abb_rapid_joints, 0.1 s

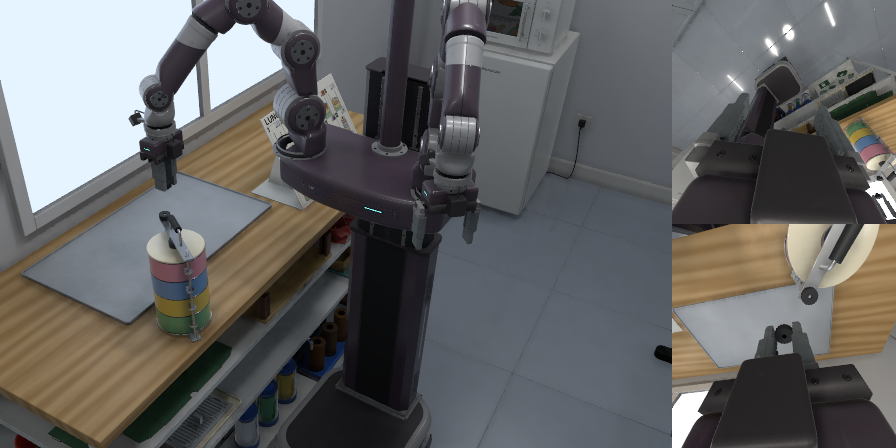R joints 36 4 30 106 0 39 -128, 327 -385 315, 0 0 -100, 100 4 0, 24. L joints 24 -18 24 125 0 49 20, 269 283 387, 1 0 -100, 71 -71 0, 94. Torso joints 882. Base. Camera 1352 652 1174, -72 -41 -56, -51 86 4
T_ROB_R: MoveAbsJ [36.3,4.4,29.8,106.0,-0.2,39.5,-128.4], vmax, fine, tool0;
T_ROB_R: g_MoveTo 24.4;
T_ROB_L: MoveAbsJ [24.4,-18.2,23.6,125.3,0.1,49.1,20.4], vmax, fine, tool0;
T_ROB_L: g_MoveTo 94.0;
Set_torso [881.7];
Set_base [0.0,0.0,0.0];

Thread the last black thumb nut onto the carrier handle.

T_ROB_R: MoveAbsJ [29.1,4.1,28.3,105.1,0.9,42.4,-137.0], vmax, fine, tool0;
T_ROB_R: g_MoveTo 0.0;
T_ROB_L: MoveAbsJ [24.5,-18.2,23.6,125.2,0.2,49.1,20.2], vmax, fine, tool0;
